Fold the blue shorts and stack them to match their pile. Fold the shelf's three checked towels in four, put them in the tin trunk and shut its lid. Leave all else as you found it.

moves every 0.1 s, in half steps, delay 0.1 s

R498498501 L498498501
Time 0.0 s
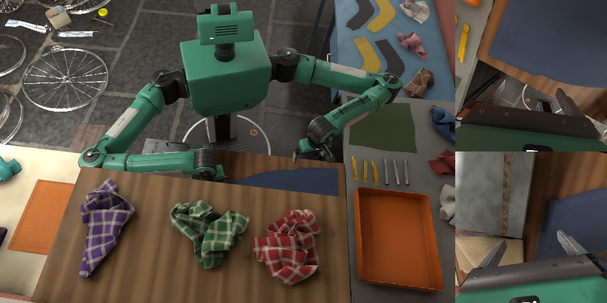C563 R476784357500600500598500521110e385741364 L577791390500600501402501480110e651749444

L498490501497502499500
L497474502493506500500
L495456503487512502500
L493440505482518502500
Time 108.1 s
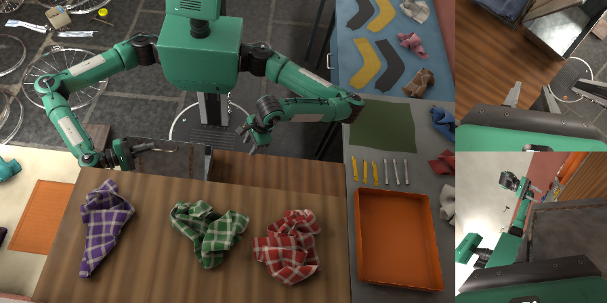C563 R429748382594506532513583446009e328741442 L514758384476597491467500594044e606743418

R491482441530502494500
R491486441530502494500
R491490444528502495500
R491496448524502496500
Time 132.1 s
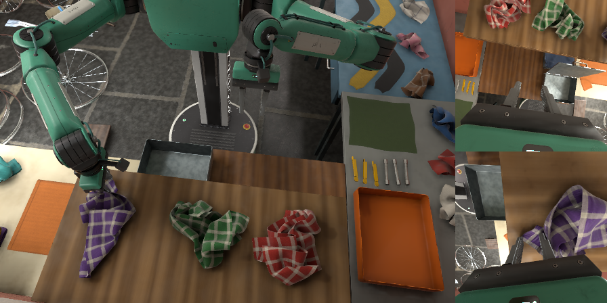C563 R407715333499600500506500400034e363661415 L511676367494593463401500515044e596662410

R499506503500500500490
hold
hold
R498504504502500499500
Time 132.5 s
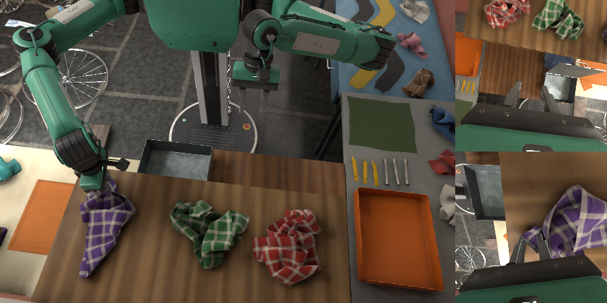C563 R407715333499600499506499400025e363661415 L511676366494593463401500515044e596662410

R498504504502500499492
hold
R499506506
hold
R498506504502500499493
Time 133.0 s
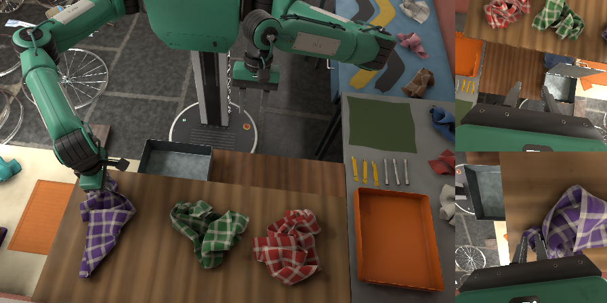C563 R407715333499600499506499400017e363661415 L511676366494593463401500515044e596662410

hold
R498506504500500500497
hold
R499506503503500501495
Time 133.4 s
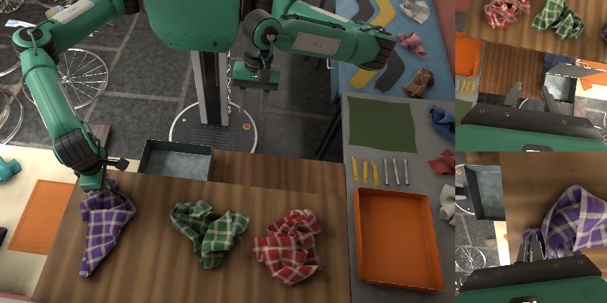C563 R407715333500600499506499400006e362661415 L511676366494593463401500515044e596662410

hold
hold
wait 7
R498496504
R499486506499500498500
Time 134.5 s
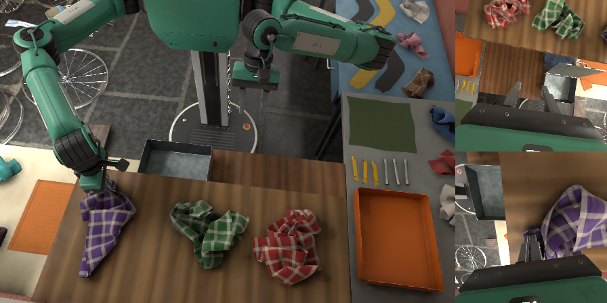C563 R407715333499600500506500400001e363661415 L511676366494593463401500515044e596662410

R499478506
R499472506
R499472506
R499474506
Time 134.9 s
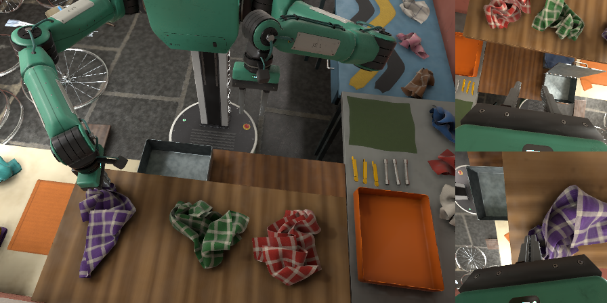C563 R407711333500600499506499400001e363659416 L511676366494593463401500515044e596662410

R501484504502500499500
R499494503
hold
hold
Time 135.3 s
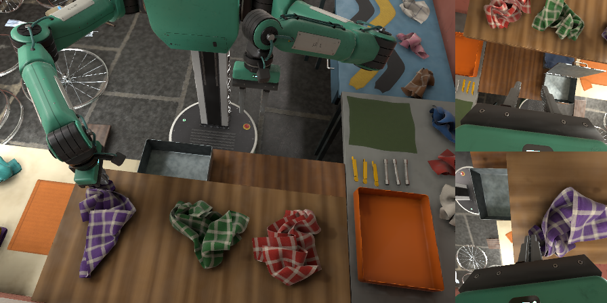C563 R407708334500600500506500400001e363658416 L511676366494593463401500515044e596662410

R498496504
R499486506496502501500
R501470504490502500500
R502452506484504498500
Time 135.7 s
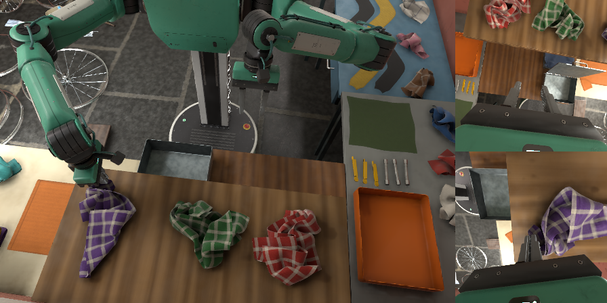C563 R407706334500600498505498400001e363658416 L511676366494593463401500515044e596662410

R503440508483506500500
R501436509480508499500
R503434508480506499500
R502434511480506499500
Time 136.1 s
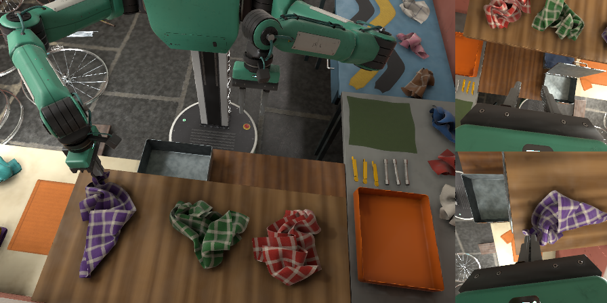C563 R408694335500599484500484401001e358652420 L511676366494593463401500515044e596662410

R505436511481504501500
R505436511481504501500
R506436513480504499500
R506434513480502499500e492470520
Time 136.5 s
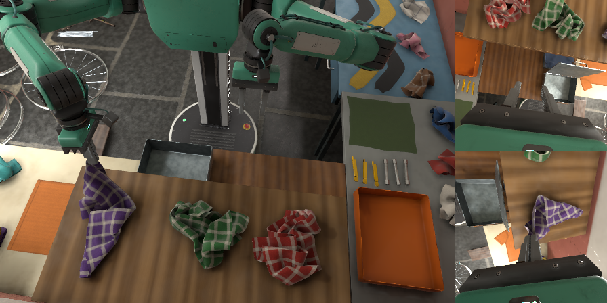C563 R409680336499596471497470404001e355646425 L511676366494593463401500515044e596662410

R507434514481502501500
R506434515481504501500
R506436513481504501500
R505442511481502501500
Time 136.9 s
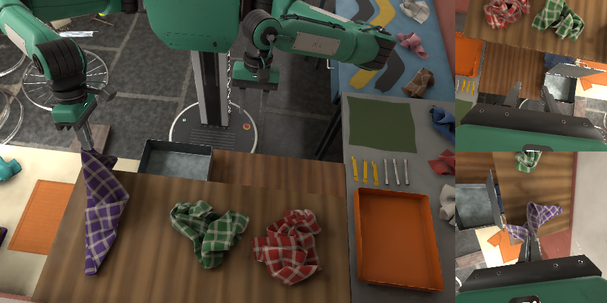C563 R410666339498590457495457410001e353639430 L511676366494593463401500515044e596662410

R505448511483502500500
R504460509488502501500
R503474508493502500500
R501486504
